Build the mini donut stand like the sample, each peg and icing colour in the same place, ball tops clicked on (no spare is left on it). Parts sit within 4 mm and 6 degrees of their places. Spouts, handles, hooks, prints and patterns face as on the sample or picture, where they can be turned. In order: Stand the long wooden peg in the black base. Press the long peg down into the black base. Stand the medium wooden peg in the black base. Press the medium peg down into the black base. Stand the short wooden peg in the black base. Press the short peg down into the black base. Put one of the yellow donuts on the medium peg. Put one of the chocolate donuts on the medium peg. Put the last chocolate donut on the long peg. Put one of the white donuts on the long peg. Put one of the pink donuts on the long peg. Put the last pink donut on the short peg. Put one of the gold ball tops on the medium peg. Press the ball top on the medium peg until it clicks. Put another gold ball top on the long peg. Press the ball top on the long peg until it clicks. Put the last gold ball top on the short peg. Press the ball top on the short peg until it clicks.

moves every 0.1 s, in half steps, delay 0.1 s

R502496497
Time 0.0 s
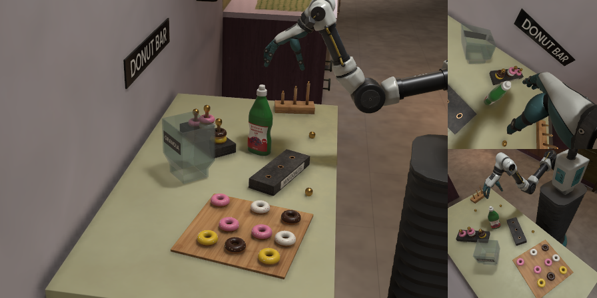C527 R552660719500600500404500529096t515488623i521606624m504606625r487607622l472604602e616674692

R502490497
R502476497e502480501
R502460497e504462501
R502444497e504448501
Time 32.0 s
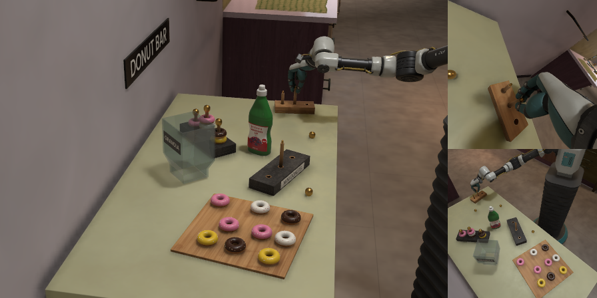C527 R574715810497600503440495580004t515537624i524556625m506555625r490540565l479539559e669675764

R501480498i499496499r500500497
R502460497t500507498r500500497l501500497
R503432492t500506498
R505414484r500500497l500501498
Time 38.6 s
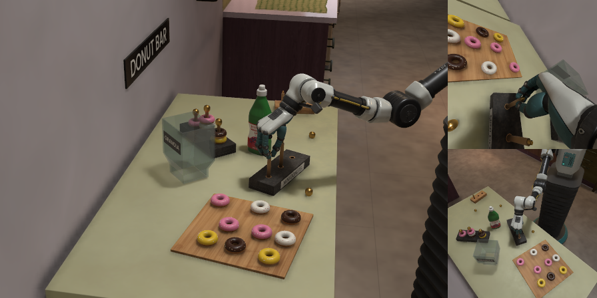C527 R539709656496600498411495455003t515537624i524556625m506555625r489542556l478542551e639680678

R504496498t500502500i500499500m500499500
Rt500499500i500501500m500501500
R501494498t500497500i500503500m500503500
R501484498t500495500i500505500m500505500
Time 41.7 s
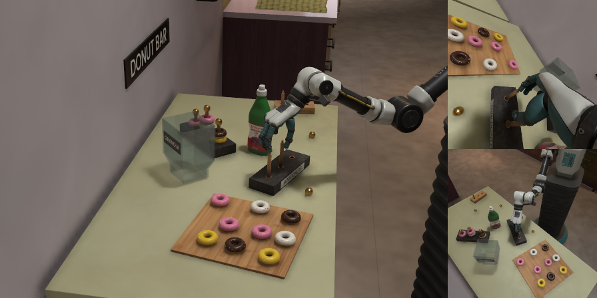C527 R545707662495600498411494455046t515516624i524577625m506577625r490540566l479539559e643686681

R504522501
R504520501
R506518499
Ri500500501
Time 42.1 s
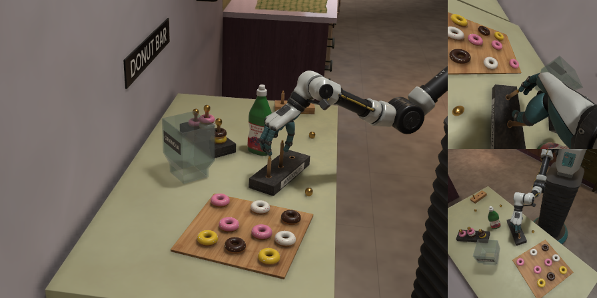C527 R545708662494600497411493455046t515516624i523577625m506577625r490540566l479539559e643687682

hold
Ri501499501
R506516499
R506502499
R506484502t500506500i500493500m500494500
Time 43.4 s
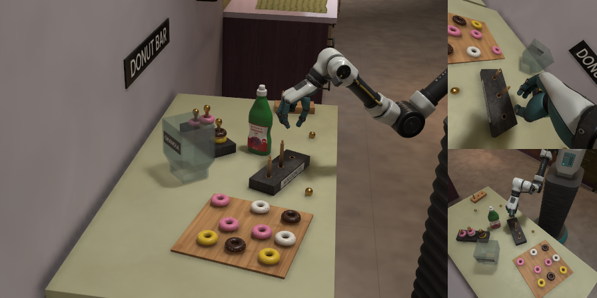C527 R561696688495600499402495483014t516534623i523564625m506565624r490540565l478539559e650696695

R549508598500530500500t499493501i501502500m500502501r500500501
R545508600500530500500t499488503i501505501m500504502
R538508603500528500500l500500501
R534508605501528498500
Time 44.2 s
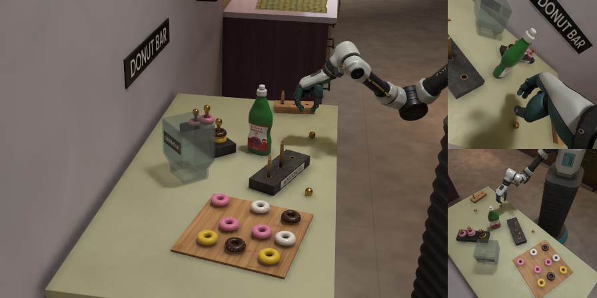C527 R576701733496600501403495524023t515527624i524566625m506566625r490540566l479539560e668695743

R506506609500522500500
R502508608500520500500
R495508608500518500500
R488506608500516500500
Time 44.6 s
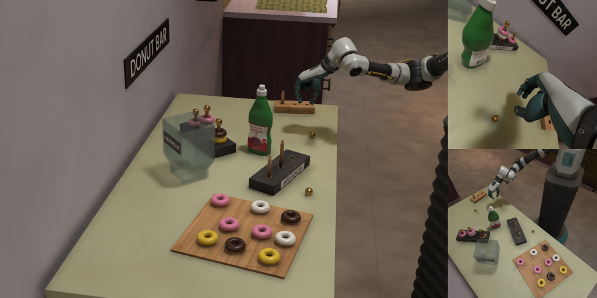C527 R576704757496600501408496538023t515527624i524566625m506566625r490540566l479539560e677677767

R483506604502514501500
R479508606502514501500
R474508605500512500500
R469506606502510501500
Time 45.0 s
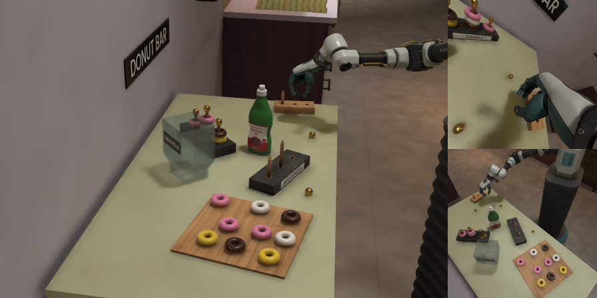C527 R572706780496600501412496547023t515527624i524566625m506566625r490540566l479539560e677668771

R467506602502510501500
R465506601502508501500
R465506594503508500500
R468508583503506500500
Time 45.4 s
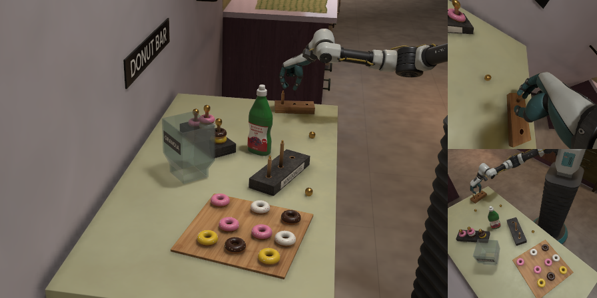C527 R565707802496600502415496553023t515527624i524566625m506566625r490540566l479539560e664672764

R479516552503504500500
R489522524
R498516506
hold
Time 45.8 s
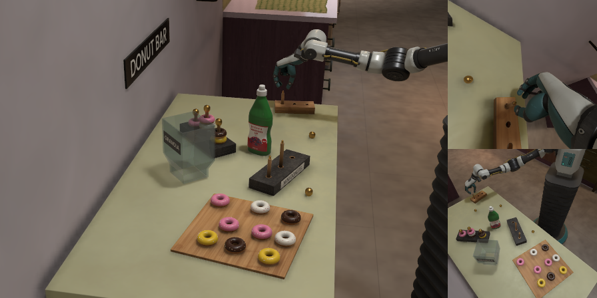C527 R562712810497600502416496554023t515527624i524566625m506566625r490540566l479539560e655671758

hold
hold
hold
hold
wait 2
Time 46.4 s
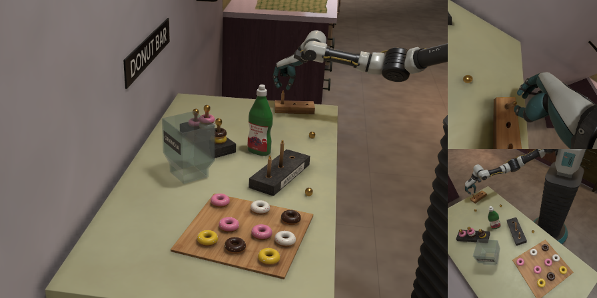C527 R562712810496600503416495554023t515527624i524566625m506566625r490540566l479539560e655671758

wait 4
R504504498
R504514498t500505500i500496500m500495500
R505524496
R504530495499502502500t500505500i500496500m500495500
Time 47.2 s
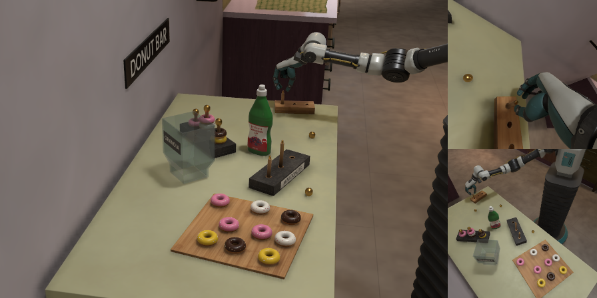C527 R562715810497600503416496554017t515531624i524563625m506562625r490540566l479539560e655672757

R502526497t500505500i500496500m500495500
R504518498500500500500t500504500i500496500m500495500
R504508498t500504500i500496500m500495500
Rt500504500i500496500m500495500
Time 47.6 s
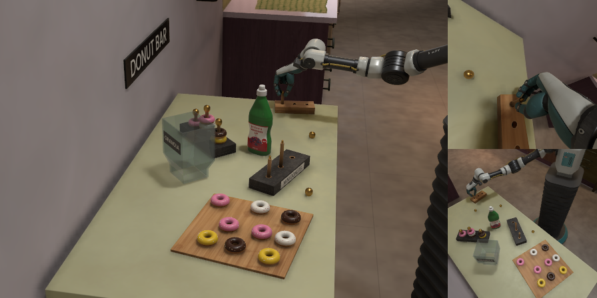C527 R562720810496600502416496554007t515536624i524559625m506557625r490540566l479539560e654673755

Rt500505500i500496500m500495500
Rt500499500i500495500m500499500
Rt500505498i499499499m500498498l500500499
Rt501510496i499498498m500497497r500500497l500500497
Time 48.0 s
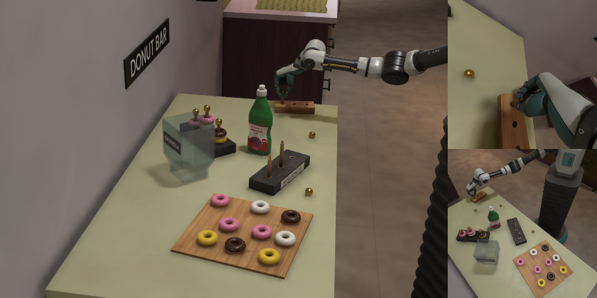C527 R562720810496600502416496554005t515535625i524556626m506555626r490540566l479539560e654673755

R504494498t501509497i499500499m500498498l501500497
R502478497t501506498i499498499r500500497
R505460494i499496499m500497499r500500497l501501498
R507434483500498500500t500505499l500500498
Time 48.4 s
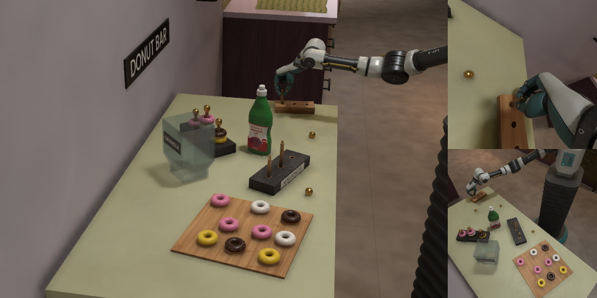C527 R562717810496600502416496555003t515538624i524558625m506555625r490540562l479539556e655672756

R509420467500496500500
R514436433500492500500t500506498r500501498l500501498
R518464401500488500500t500507498r500501498
R520484385498486499500t501508498i499496499m500497499r500501497l501501498
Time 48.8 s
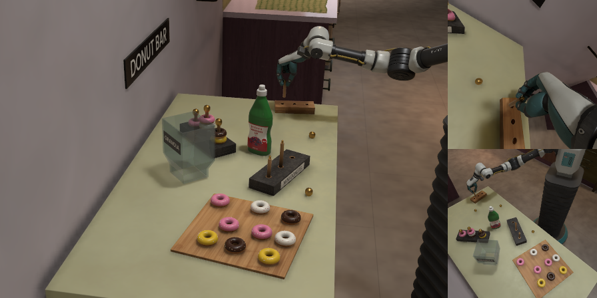C527 R564705797496600503413495550003t515538624i524557625m506554625r490541560l478540554e664672763

R518490384498486499500l500501498
R515490382498486499500r500501498
R512490380497484500500
R508490382499484502500
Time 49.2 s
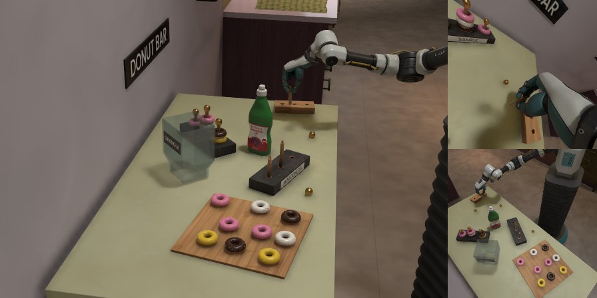C527 R566703773496600502409495541003t515538624i524557626m507555625r490542557l478541552e670677763

R507490383500484500500i499495498m499496498r500501499l500500499
R504490381498486499500
R500488383498486499500
R497490383500486500500
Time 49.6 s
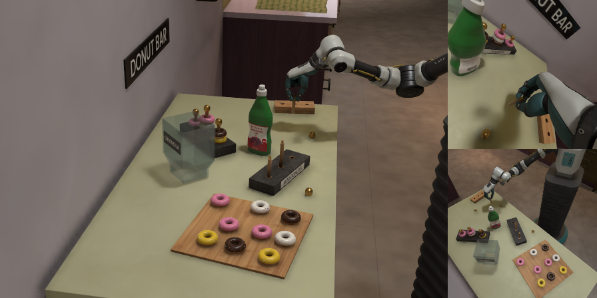C527 R567702748495600501405495531002t515538624i524557625m506554625r490543556l478541551e665688750

R496490385500484500500t500505498i499497499m500499500
R494490384500484500500r500500501l501500501
R491488384500486500500i499496499
R490488383500486500500
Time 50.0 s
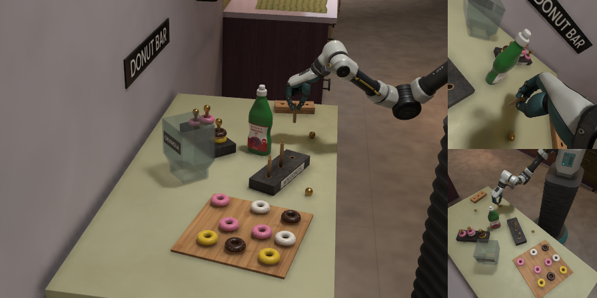C527 R565700724495600501402495520003t515538624i524557625m506554625r490543557l478541552e657697726

R488488384500486500500
R486490385500486500500
R485496389500486500500
R487520406500488500500
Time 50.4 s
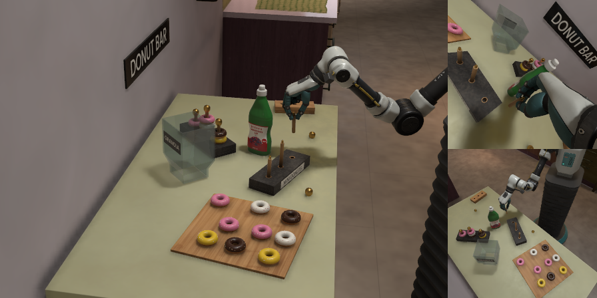C527 R561699700495600500401495510003t515538624i524557625m506554625r490543557l479541552e652698700

R491544428500490500500
R497550460
R501540486
R501522498
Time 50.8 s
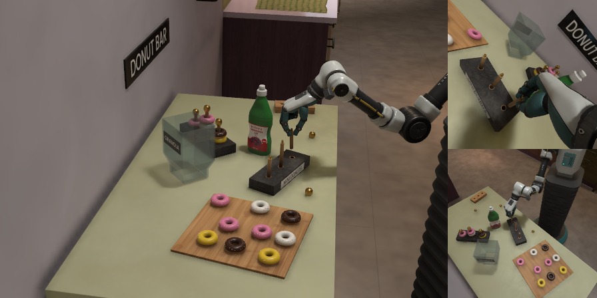C527 R559709690496600500400496505003t515538624i524557625m506554625r490543557l479541552e655700692

hold
hold
hold
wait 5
R503496500
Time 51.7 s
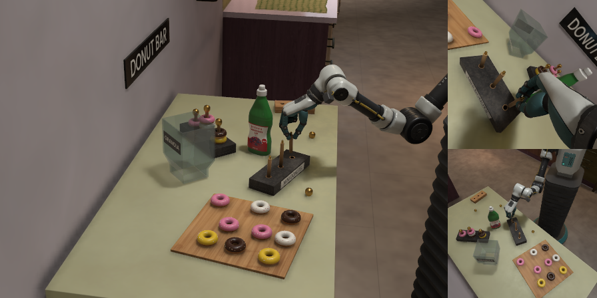C527 R559710691495600500400495505003t515538624i524557625m506554625r490543557l479541552e655700692

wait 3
R506502495
R510508490
R510510490
R506508495
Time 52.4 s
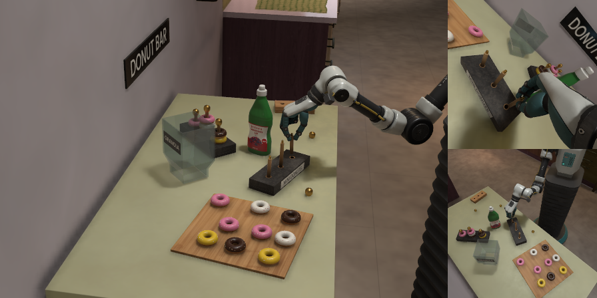C527 R560711690496600500400496505003t515538624i524557625m506554625r490543557l479541552e657701691

R504506498
R504506498
R504506498
R503506500
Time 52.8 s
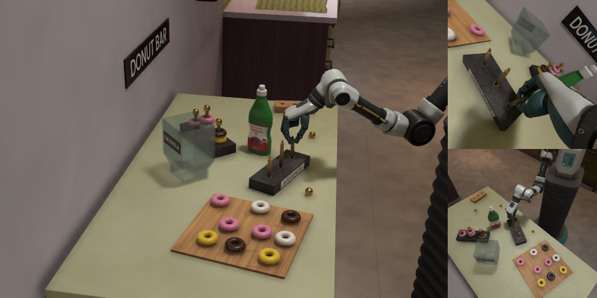C527 R560713689495600500400495505003t515538624i524557625m506554625r490543557l479541552e658702691

R501504498
hold
R502500497
hold
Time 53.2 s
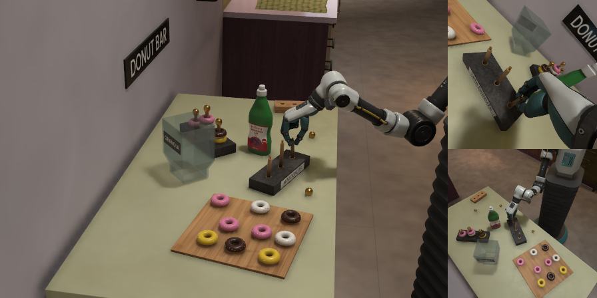C527 R560714689495600500400495506003t515538624i524557625m506554625r490543557l479541552e658702692

R503500500
Ri499495498m500498499
Rt501504499i499496498
R504498498t500501500i500499500m500499500
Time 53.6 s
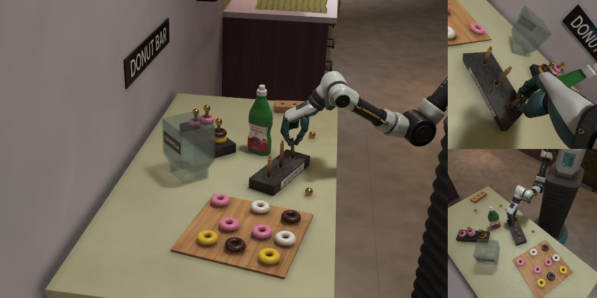C527 R560714689495600500400495505002t515538624i524557625m506554625r490543557l479541552e658702692

R504496498t500499500i500501500m500501500
Rt500497500i500503500m500504500
R501494498t500495500i500505500m500506500
R501482498t500483500i500515500m500519500r500498503l500500502
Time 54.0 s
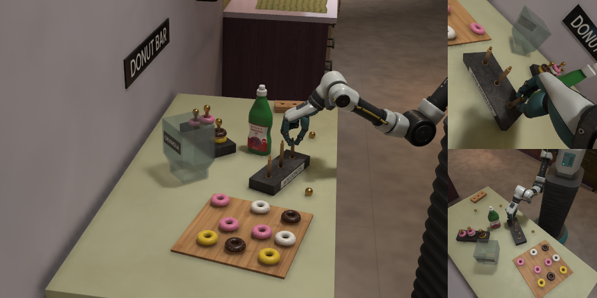C527 R560714689496600500400496505007t515536624i524559625m506556625r490543557l479541552e658702692

R506468499t500481500i500519500m500521500r500498504l500500503
R520460503i500514500r500499503l500499504
R534460505m500506500r500500502l501498505
R540472507i500501500r500500502
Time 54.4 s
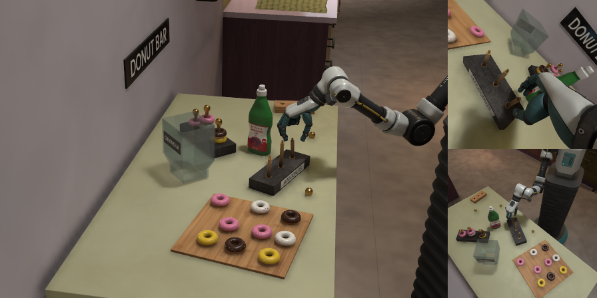C527 R563709690495600500400495506045t515517624i524577625m506577625r490541561l478541556e658702691

R535488506l500499503
R522496504m501500500r500500502
Rr500500502
hold
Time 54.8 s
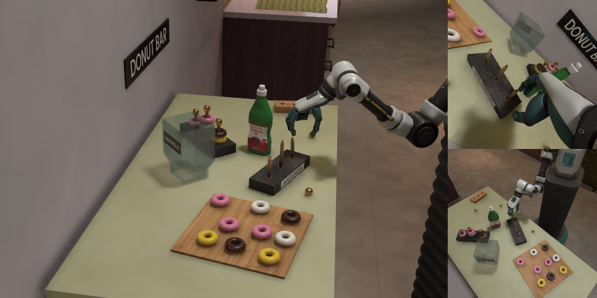C527 R568706691495600500400495505046t515516624i524578625m506577625r490541564l478539559e660703692

Rr500500502
hold
hold
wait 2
R500500497
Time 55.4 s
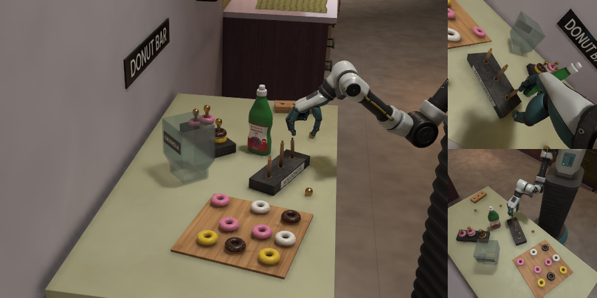C527 R568706691495600500400495505046t515516624i524578625m507577625r490541566l478539559e660703692

R495504496
R497506498
R500506497
R504506498
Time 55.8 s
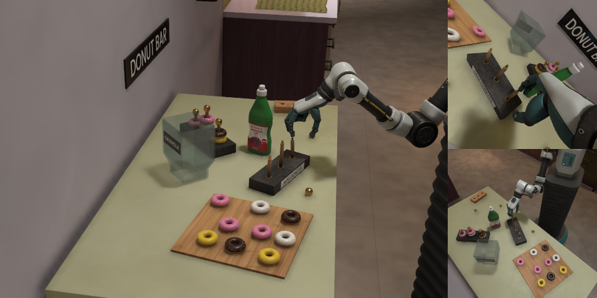C527 R567708691495600500400495505046t515516624i524578625m507577625r490541566l478539559e660703692

R504504498
R507502500
R512504501i499499500
R512510501501500498500
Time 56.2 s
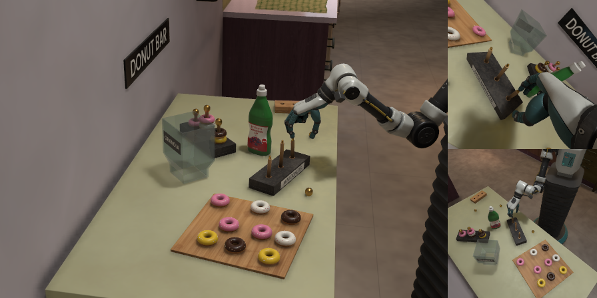C527 R567709691495600500400495505047t515516624i524579625m507577625r490541566l478539559e661704692

R507516500i499498500
R504518498
R504522498
R504524498
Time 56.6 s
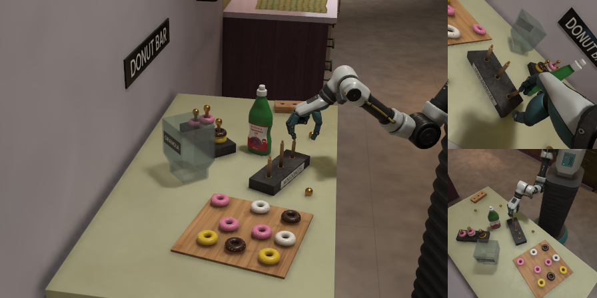C527 R568710691494600500400494506046t515516624i523577625m507577625r490541566l478539559e663705693

R501526498
R501528498i501500500
R504528498
Ri501500501
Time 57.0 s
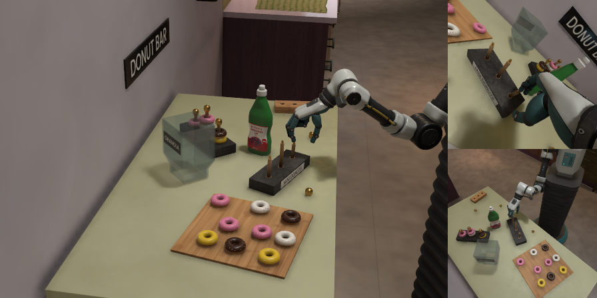C527 R568714691494600500400494506046t515516624i524577625m507577625r490541566l478539559e664706693

hold
hold
R504504498t500492500i500508500m500508500
R504490498i500509500
